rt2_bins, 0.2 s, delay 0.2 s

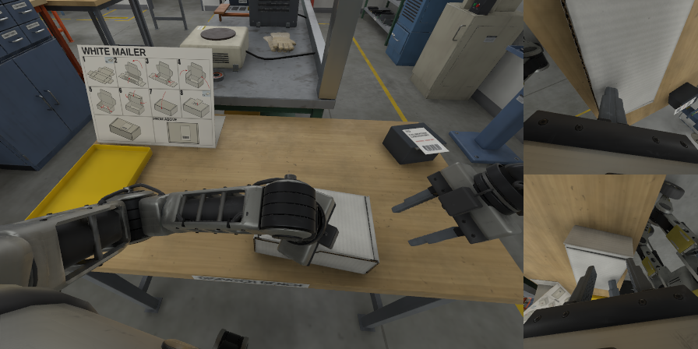R 373 -188 942, -4 47 -88, -88 -44 -20, 52. L 332 -35 895, 36 -30 -88, 87 -23 44, 0. Base. Head 16 49. Camera 115 21 1299, 64 18 -75, 27 -96 0

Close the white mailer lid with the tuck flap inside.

0 128 127 129 128 128 128 135 128 128 128 128 128 128 255 128 128 128 128 128
